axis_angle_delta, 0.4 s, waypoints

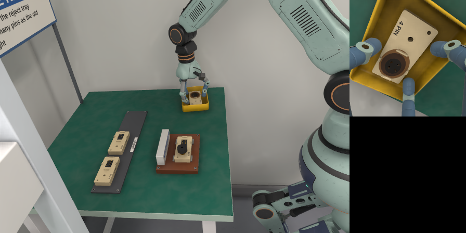R 403 -254 830, -6 -1 -100, 99 12 -6, 66, tips 0 -45 146, 33 21 146, -33 21 146. Base. Camera 309 647 1376, 15 -80 -58, -99 -11 -10

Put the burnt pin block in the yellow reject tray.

position: 0.0 0.0 3.8; rotation: -0.04 -1.00 -0.03 0.8; gripper: 6.6; thumb: 0.0 0.4 0.1; index: 0.2 -0.1 0.1; middle: -0.3 0.0 0.0
